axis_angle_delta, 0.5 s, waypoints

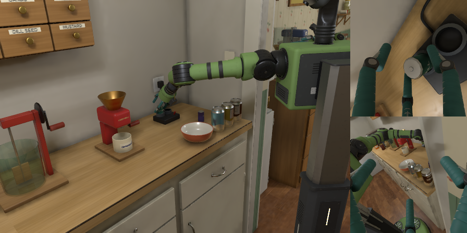R 434 -71 1282, -19 98 -7, 96 20 20, 102. L 469 651 991, 45 49 -75, 38 -86 -33, 64. Camera -988 552 1511, 93 0 -37, -1 -100 -5

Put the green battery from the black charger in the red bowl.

right position: 0.0 0.0 0.0
left position: 0.0 -0.1 0.8; rotation: -0.95 0.31 0.04 0.5; gripper: 2.5
